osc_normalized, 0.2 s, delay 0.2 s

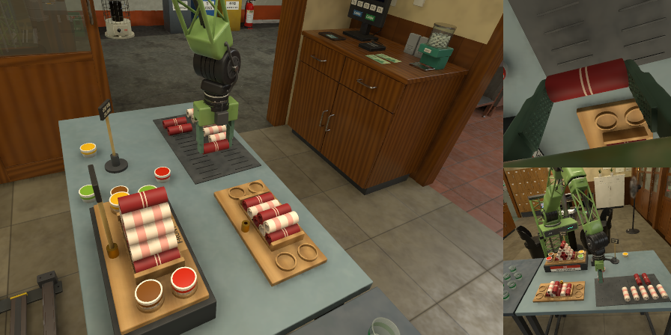R 871 59 87, 0 0 -100, 88 -47 0, 77. Base. Camera 255 -402 595, 70 38 -60, 53 -84 9

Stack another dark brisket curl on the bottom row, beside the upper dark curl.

[-0.096, -0.261, 0.034, 0.004, -0.004, -0.014, -0.45, 0.000, 0.000, 0.000]
